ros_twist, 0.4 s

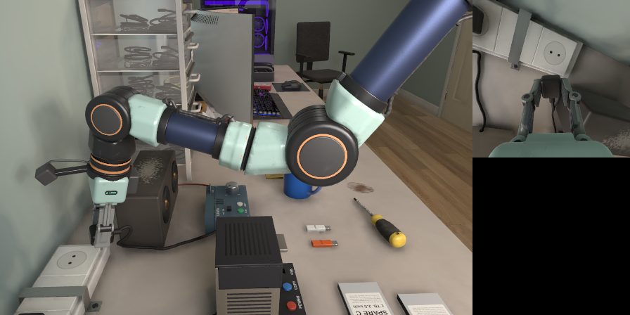R 153 529 95, 8 26 -96, 94 29 16, 35. Base. Camera -413 362 477, 91 -13 -40, -14 -99 0

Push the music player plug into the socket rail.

twist: {linear: {x: 0.005, y: 0.126, z: 0.007}, angular: {x: -0.44, y: 0.30, z: -0.82}}
gripper: {position: 0.000}
cmd_vel: {linear: {x: 0.000, y: 0.000}, angular: {z: 0.000}}
